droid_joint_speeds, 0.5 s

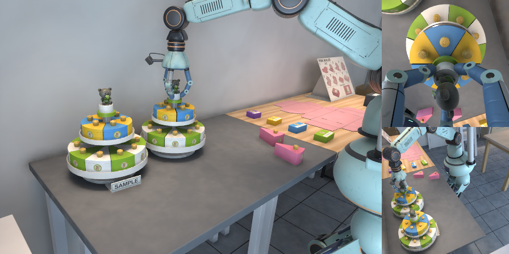R joints -32 46 55 -4 72 96, 539 342 213, 0 0 -100, 46 -89 0, 33, tips 0 -25 146, 22 11 146, -19 14 145. Torso joints 273. Base. Camera -231 986 455, 68 -65 -34, -67 -74 5

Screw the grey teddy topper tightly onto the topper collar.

[0.00, 0.00, 0.01, 0.00, 0.00, 0.00, 0.61, -0.001, -0.040, 0.007, 0.044, 0.023, 0.010, -0.042, 0.026, 0.010, 0.000, 0.000, 0.000, 0.000]
